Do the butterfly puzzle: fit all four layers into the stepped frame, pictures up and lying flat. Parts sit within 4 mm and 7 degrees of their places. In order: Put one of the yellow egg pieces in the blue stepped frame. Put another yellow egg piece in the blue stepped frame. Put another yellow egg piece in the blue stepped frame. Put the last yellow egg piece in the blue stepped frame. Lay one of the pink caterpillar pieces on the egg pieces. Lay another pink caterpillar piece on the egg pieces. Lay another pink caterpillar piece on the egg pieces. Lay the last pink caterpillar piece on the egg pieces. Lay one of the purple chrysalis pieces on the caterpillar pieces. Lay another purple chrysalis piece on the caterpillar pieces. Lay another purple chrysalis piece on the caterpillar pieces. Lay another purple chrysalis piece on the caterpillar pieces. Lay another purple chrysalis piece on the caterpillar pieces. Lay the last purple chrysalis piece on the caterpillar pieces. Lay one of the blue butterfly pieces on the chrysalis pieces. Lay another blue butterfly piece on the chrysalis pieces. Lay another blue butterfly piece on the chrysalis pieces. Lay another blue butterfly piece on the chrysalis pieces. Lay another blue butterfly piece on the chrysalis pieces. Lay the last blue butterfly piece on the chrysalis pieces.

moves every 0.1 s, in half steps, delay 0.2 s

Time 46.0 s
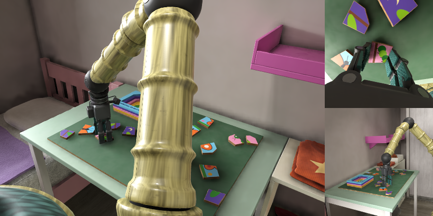C529 R445646463500600501543501410050e505515389

hold
hold
hold
R500490500
R500478500
R504456507499492503500e527494491
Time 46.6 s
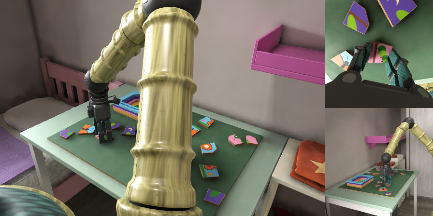C529 R445645463501600500543500410050e504514389

R507442519499482503500e542502494
R520448544497460504500e559524515
R529464566496436504500e571552538
R538480584495420507500e574574554
R544490592494412510500e568588560
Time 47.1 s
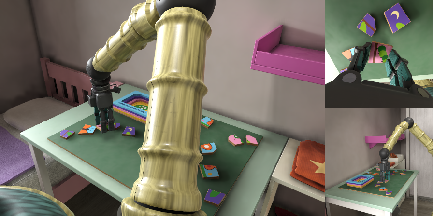C529 R448633469499600499562500421050e517519391

R544492592496412511500e557590559
R542492591499412512500e542588553
R542492591499414512500e527586549
R541494589500416513500e513582547
R540496587500416513500e501582547
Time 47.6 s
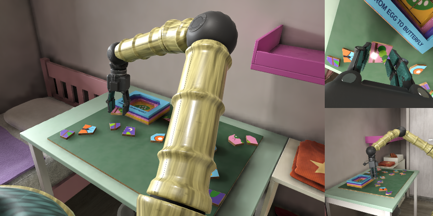C529 R459630491494600492598504482050e529537403

R539496586501416515500
R538500584504418516500
R532512571505432513500e478580540
R523530551503450510500
R514536531501470506500
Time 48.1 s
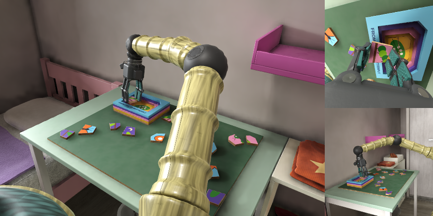C529 R471629517489598485577518561050e527564418

R502526513
R496512502502498499500
R497504499
hold
hold
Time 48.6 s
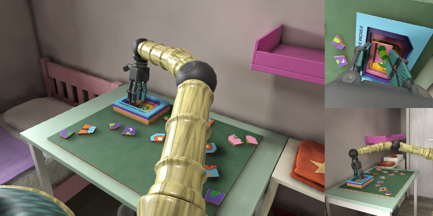C529 R473635522488598484564520574050e525570421

hold
R498504501500498504500
R498512501499498507500
R501520502
R498520501499500503500
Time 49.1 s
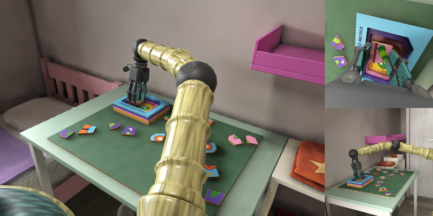C529 R473636522486598483563522575050e525571421

R500512500
R500506500
R499504498
R496502500497500499500
hold
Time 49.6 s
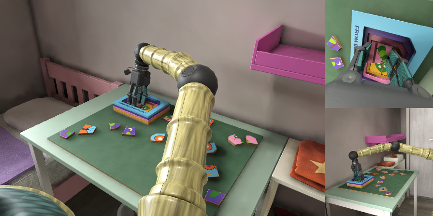C529 R473640523485597483562523575050e526573421

R498502501497500499510
R498502501500500500505
R496500500
hold
R500502500
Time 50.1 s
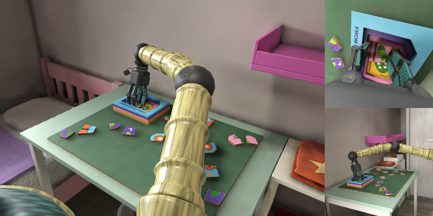C529 R473640523485597481562524575054e524574422

R503500501
hold
hold
hold
R503488501500502500500
R507476501499506498500
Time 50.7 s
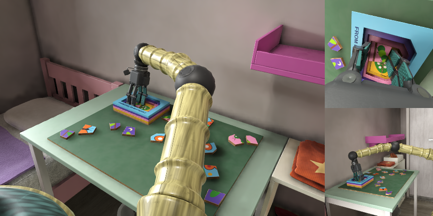C529 R473640523485597482562524575055e524574422

R521462498499520494500
R538456490499540489496e530466485
R556464478499566485500
R564486468497584481500
R569496463498594479500e563442457
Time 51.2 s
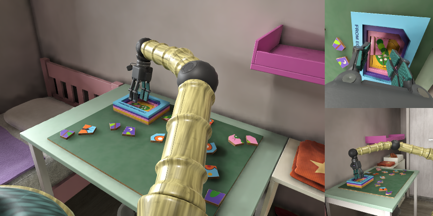C529 R477633522486598483574521563050e527569419

R571498462499596480500e560444454
R576496459500600482500e555442450
R579498458501602484500e549440446
R576498459504602485500e542440445
R574500460505600488500e534442447
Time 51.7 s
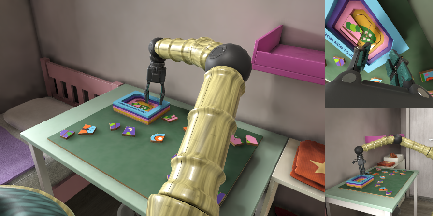C529 R499631511494600493596504473051e546550404

R562510467506584490500e524456459
R544526476504560494500
R523532488503534496500
R509526495501514497500
R501514497
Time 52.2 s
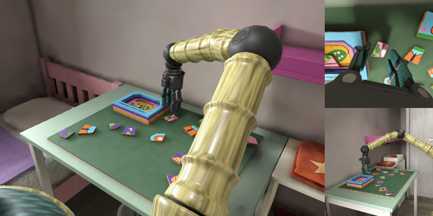C529 R515635503499600500553501415051e553540395

hold
hold
hold
R496498500
hold
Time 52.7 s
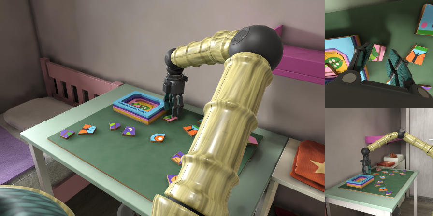C529 R516638502500600501550500414051e552541395

R498500501
hold
hold
R499504498
R497510499
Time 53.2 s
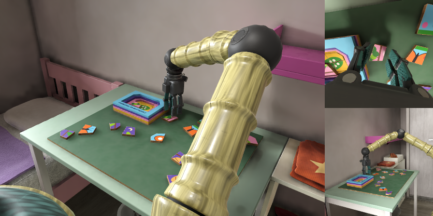C529 R515638503500600501550500414051e552541395

R498518501498502501500
R500526500
R502526499
R499522498e506512504
R497514499
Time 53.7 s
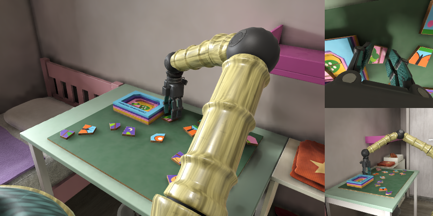C529 R515643502500600500550500413051e552543397

R500510500
hold
hold
R499498498500500500489
hold
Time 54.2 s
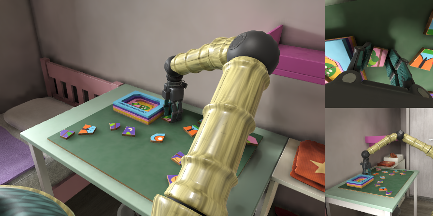C529 R515646502500600500550500413051e552544398

hold
hold
R498500501502500499496
hold
R500500500500500500500
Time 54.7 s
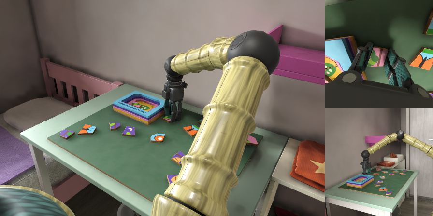C529 R515646502500600500550500413042e553544397

R500500500
hold
R499498498
R499490498
R498474501500502500500
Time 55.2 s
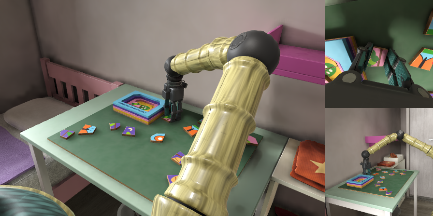C529 R515646502500600500550500413042e553544397

R495448503500506500500
R485430505497514499500e483476493
R465428511492536497500e454476507
R444442517488562495500e422478524
R421468526487584491500e395488540
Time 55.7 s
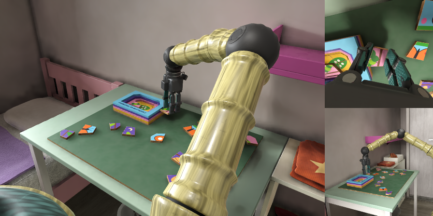C529 R513634503500600499542499409042e551540396

R408488531486598489500e378504551
R408500531484602486500e375518550
R415506527486592485500e388530545
R438518520491568487500e419532534
R459530512495544491500
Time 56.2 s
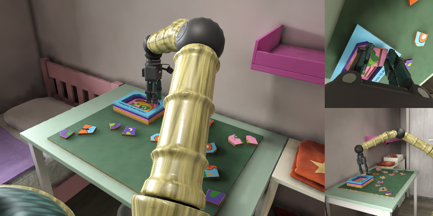C529 R489628511502598483453486413042e517541409

R479528506498522496500
R492522502499508498500
hold
hold
hold
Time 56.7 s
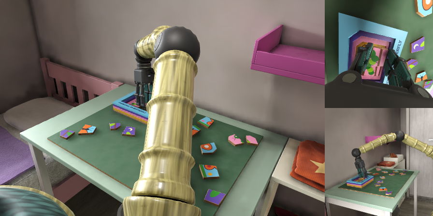C529 R484634513502598480435486425042e510546413

R502500499
hold
R502500499
hold
hold
R502504499499500503500
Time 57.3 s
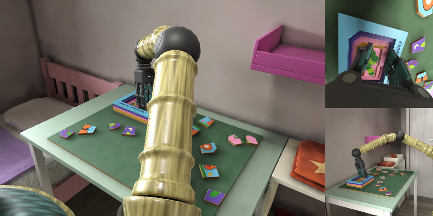C529 R484634513502598480435486425042e510546413

R504510498498500505500
R504514498498502505500
R501516497
R499512498501500502500
R500508500
R500502500
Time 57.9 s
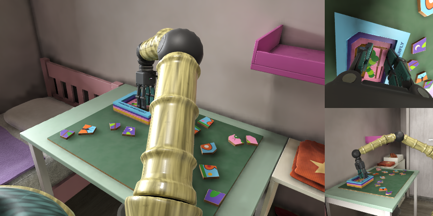C529 R485637513499598479435483426042e512547413

R497500499
R498500501500500504500
R500500500498500510500
R503502501497502508500
R500502500500502504510
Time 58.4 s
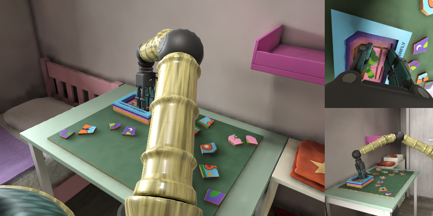C529 R484638513498598479436483425042e512548413

R496500500501500502505
R499498498
hold
hold
hold
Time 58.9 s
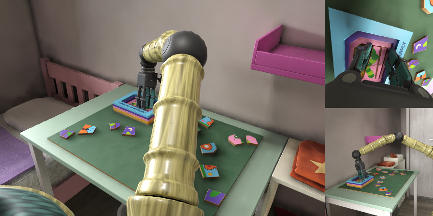C529 R485639513493597479436479426047e515548413

R499486503
R501474506
R502466508e500500500
R503466505e503498501
R504480500500494500500
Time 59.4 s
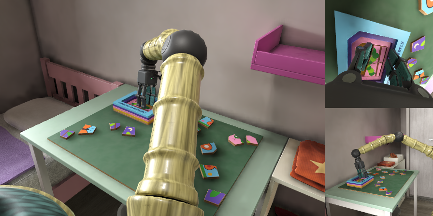C529 R485635514493597479436479426047e514548413

R509494491502486504523
R522504469506462508500
R538506447510436511500
R553504428512412514500e603458446
R561506417513396516500e626470439
